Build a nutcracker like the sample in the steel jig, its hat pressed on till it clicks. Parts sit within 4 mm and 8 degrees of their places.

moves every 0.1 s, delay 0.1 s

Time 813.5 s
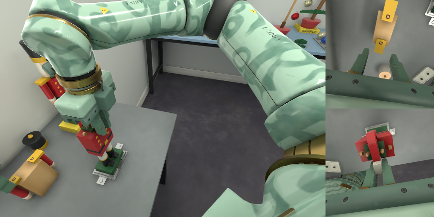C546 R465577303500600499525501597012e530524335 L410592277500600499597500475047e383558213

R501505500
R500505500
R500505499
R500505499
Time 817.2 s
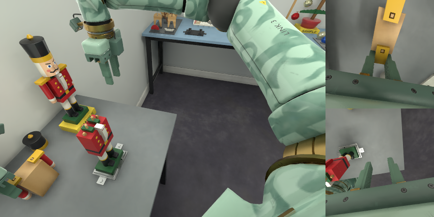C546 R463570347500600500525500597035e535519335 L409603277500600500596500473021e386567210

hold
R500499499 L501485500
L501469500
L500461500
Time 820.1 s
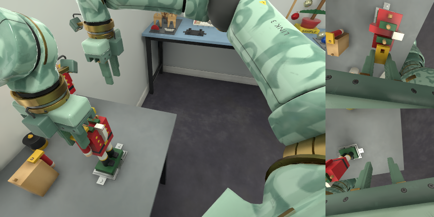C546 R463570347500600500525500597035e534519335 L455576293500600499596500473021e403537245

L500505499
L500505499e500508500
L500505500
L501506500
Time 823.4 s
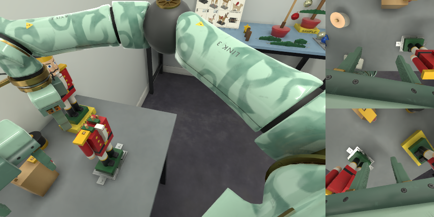C546 R427586313501600500423501564048e497527317 L437580269500600500533500594076e384522216

R469514468500470501500 L483519475499457500500
R473512472500475502500 L483519475499457500500
R482508482500483502500 L483519476500457500500
R493503493 L483519476500457500500
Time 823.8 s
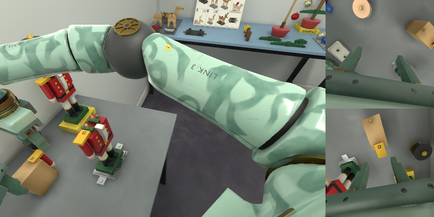C546 R415592300500600500404500528048e486531305 L429589258501600500469500595076e380523204

L483519475500457500500
R501499500500500500500 L483519475500457501500
L483519476500457501500
L483519476500458500500
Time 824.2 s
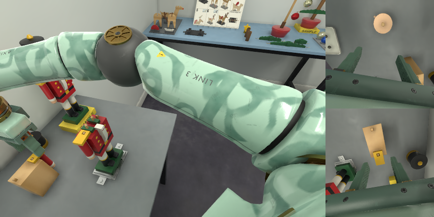C546 R414593299500600500403500525048e486531305 L421597248501600501418500557076e377526190

L485518478499461500500
L487515480499466500500
L492510487500477500500
L497504494
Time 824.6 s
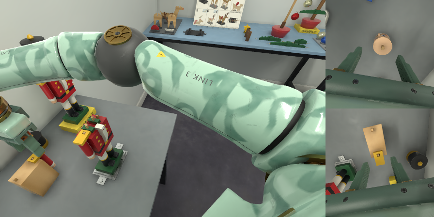C546 R414592299500600500403500525048e486531305 L415605239501600500400501507076e377530179

hold
hold
L500499500
hold
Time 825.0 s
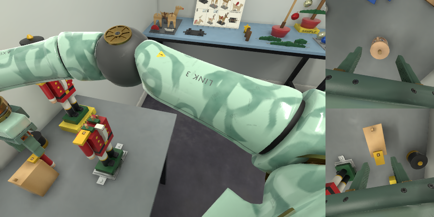C546 R414592299500600500403500525048e486531305 L414605239501600501400501503076e377530179

R501502501
R502512504500501500500
R503522507500502500500
R502525505
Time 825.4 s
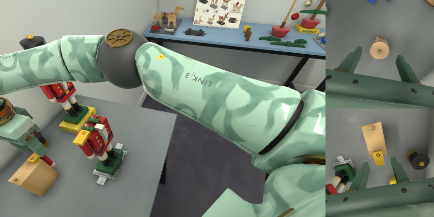C546 R414598301500600500403500526048e486534306 L414605239501600501400501503076e377530179

R501520501
R500511499
hold
hold
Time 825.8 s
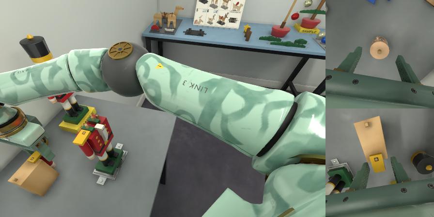C546 R414603301500600500404500526048e486538306 L414605239501600501400501503076e377530179

R501499499500500500462
hold
hold
hold
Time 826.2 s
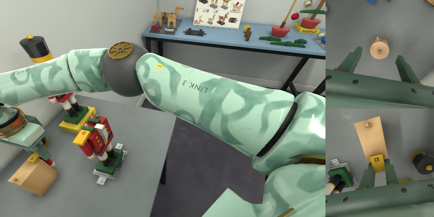C546 R414603301500600500404500526021e486537306 L414605239501600501400501503076e377530179

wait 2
R500492500
R501482502
R505473511
R510467522
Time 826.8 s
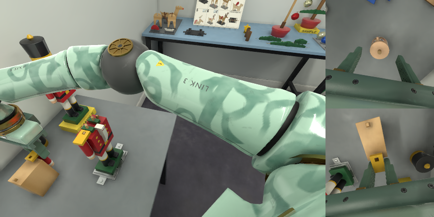C546 R415598302500600500404500526021e487533307 L414605239501600501400501503076e377530179

R513465530
R516466533500500500500
R520470535
R526474534
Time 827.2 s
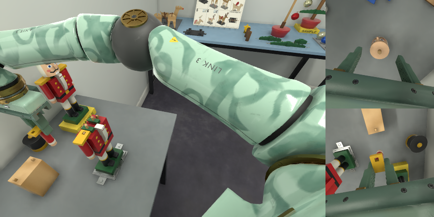C546 R421584315500600500404500527021e495525314 L414605239501600501400501503076e377530179

R534480529
R541484521
R546487509
R549489498e547492525
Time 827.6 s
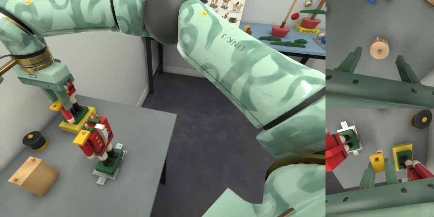C546 R436576326500600500404500527021e512518325 L414605239501600501400501503076e377530179

R548491489
R544494484500500499500
R536498483
R527503486500500499500
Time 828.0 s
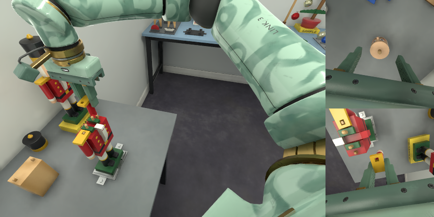C546 R455573321499600500404499526021e529516332 L414605239501600501400501503076e377530179

R515503492
hold
hold
hold
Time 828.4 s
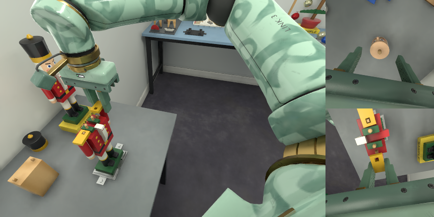C546 R461574318500600500404500526021e532516333 L414605239501600501400501503076e377530179

hold
R500502498
R500503496500501500500
R499504496
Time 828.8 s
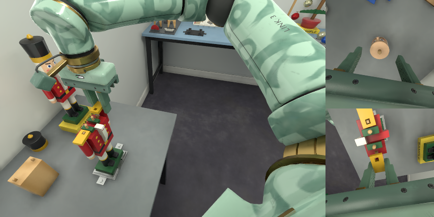C546 R461575318500600500404500527021e531517333 L414605239501600501400501503076e377530179

R500504498
R500505499
R501505499
R501506499
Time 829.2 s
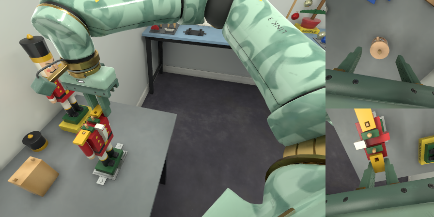C546 R460577317500600500404500527021e531518333 L414605239501600501400501503076e377530179

R500505500
R500505500
R500505500
R501506499
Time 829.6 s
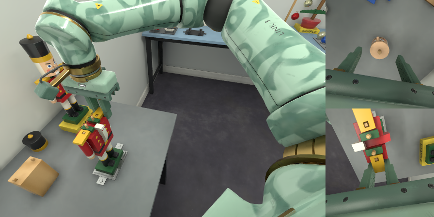C546 R460579317500600500404500527021e531519334 L414605239501600501400501503076e377530179

R501507499
R500500500
hold
hold
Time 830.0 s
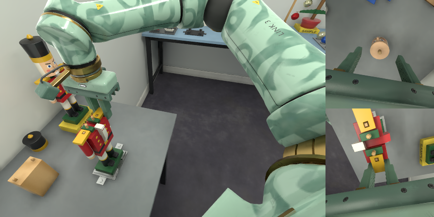C546 R460579317500600500404500527021e531519334 L414605239501600501400501503076e377530179

hold
hold
hold
R501500500500500500523 L500510502500501501500
L500521504499502501500
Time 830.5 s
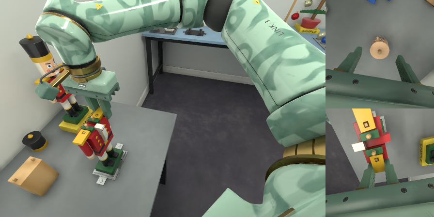C546 R460579317500600500404500527022e531519334 L414605239501600501400501503076e377531180

L500528504
R500496500 L500529501
R500483502 L500525499
R501471508 L500518499
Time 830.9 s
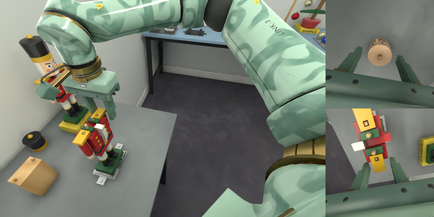C546 R460578317500600500404500527044e531517333 L414617240500600499400500505076e376537184

R503474526 L501510499
R504485543 L501503500500500500462
R505495553
R505500554
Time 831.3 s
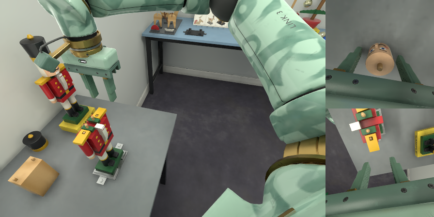C546 R462569331500600500404500527044e534514333 L414621240500600500400500505052e376538185

R505502554501500501500
R505502553
R504502547
R503502538
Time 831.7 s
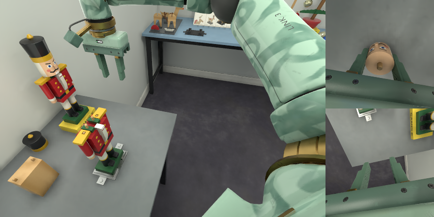C546 R464569354500600500404500527044e533516333 L414621240500600500400500505049e376538185

R502501522
hold
hold
hold
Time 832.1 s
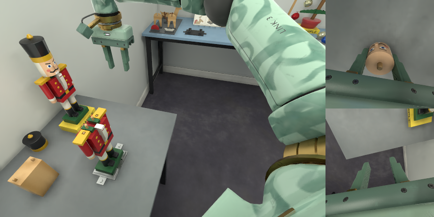C546 R465570361500600500404500527044e532516333 L414621240500600500400500505049e376538185

hold
L504486505501498500500
L509472513501495500500
L515465521500491500500
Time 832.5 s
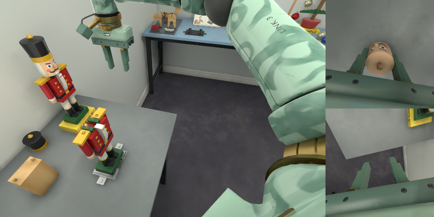C546 R465570361500600501404500527044e532516333 L415617242500600501400500503049e376535187

L518464527499489500500
L520463530500488500500
L521462531500488500500
L521463531500487500500
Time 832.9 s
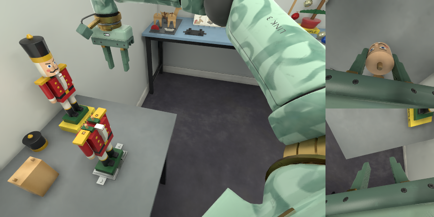C546 R465570361500600501404500527044e532516333 L423602253500600500401500486049e379523202

L521464531501487500500
L521463531501488500500
L521463531501488500500
L520463531500488500500
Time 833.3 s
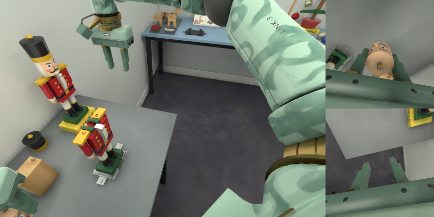C546 R465570361500600501404500527044e532516333 L432586266500600500405500468049e388510215

L520463531500487500500
L521464531501487500500
L522466532501487500500
L523471534501486500500
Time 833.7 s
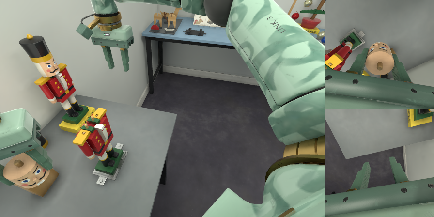C546 R465570361500600501404500527044e532516333 L441570280500600500413500450049e400499225

L525476537501485500500
L526484539501484500500
L526492538501485500500
L521501532501488501500
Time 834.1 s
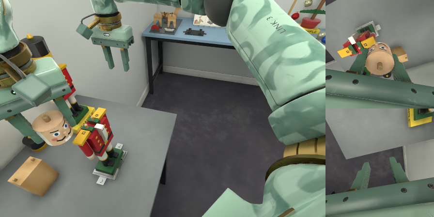C546 R465570361500600501404500527044e532516333 L452562296500600499427500432049e415495238

L515507523501491501500e516512520
L508506512501495500500e505512513
hold
hold
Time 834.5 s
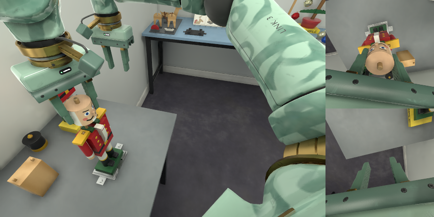C546 R465570361500600500404500527044e532516333 L458564304500600500435500424049e420498243

hold
L500500500
L501501500500499500500
L502502499
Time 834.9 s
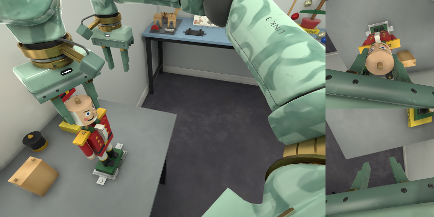C546 R465570361500600500404500527044e532517333 L458564305500600500435500424049e420499244

L502503499500499500500
L501504499
L500505499
L500505499
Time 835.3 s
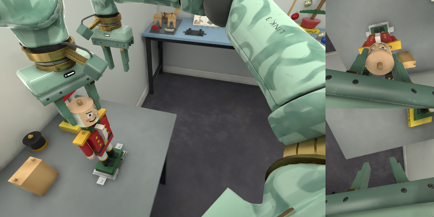C546 R465570361500600501404500527044e532517333 L459566304500600500436500423049e420499244

L500505499
L501505499
L501505500
L500505500
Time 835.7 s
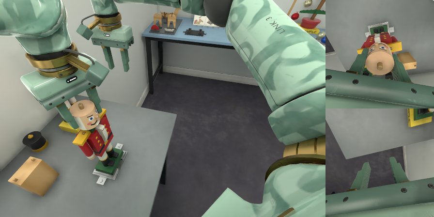C546 R465570362500600501404500527044e532517333 L459568304500600500436500423049e419501245

L500505499
L500505499
L500505499
L500506500
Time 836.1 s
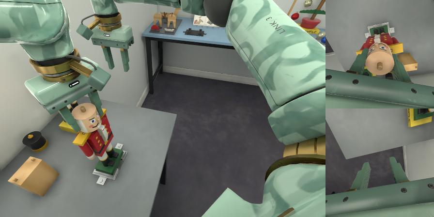C546 R465570362500600501404500527044e532517333 L459570304500600500436500423049e419502245

L500499500
hold
hold
hold
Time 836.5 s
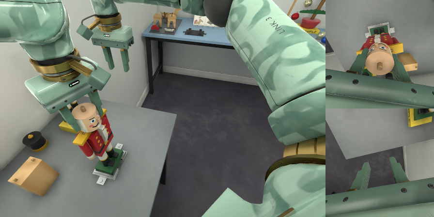C546 R465570361500600500404500527044e532517333 L459570304500600500436500423049e419501245

hold
hold
L500500500500500500523
hold
hold
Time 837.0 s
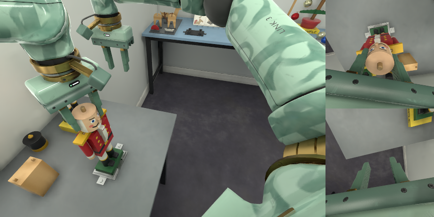C546 R465570362500600501404500527044e532517333 L459570304500600500436500423071e419501245

L500499499
hold
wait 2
L500481500
L498464500500500500510
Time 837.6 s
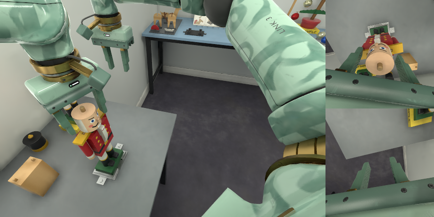C546 R465570361500600500404500527044e532517333 L458567304500600500436500423072e420500244

L485465503502500502500
L468478506503499504500
L457496509503499504500
L454511510504499505500
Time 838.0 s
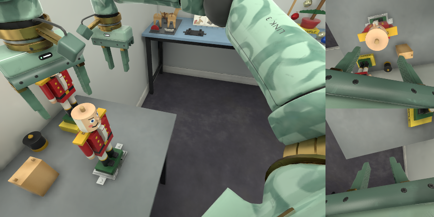C546 R465570362500600501404500527044e532517333 L447558307496600504437500423082e417497241

L456524509504499505500
L459531508503499505500
L461535507503499505500
L462535508504499504500
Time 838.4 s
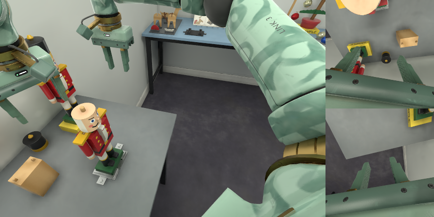C546 R465570361500600501404500527044e532517333 L429570312489599508438499422082e409505240

L461534508504499504500
L461534508503499505500
L461535508503499505500
L461534508504499504500
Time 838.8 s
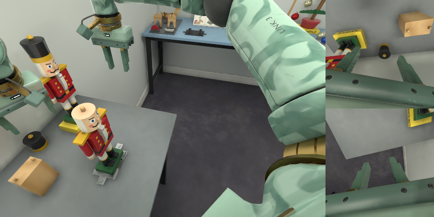C546 R465570362500600501404500527044e532517333 L412585316483598513439499421082e403516240

L461533508504499504500
L463533508504500505500
L467529507504500505500
L473523506503499503500e498517502
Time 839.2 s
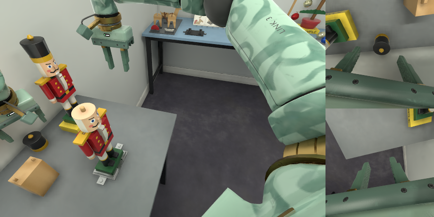C546 R465570361500600501404500527044e532517333 L396599319477596517440500420082e399527240

L485513503502499502500e501507503
L496504501501500501500e501501501
hold
hold
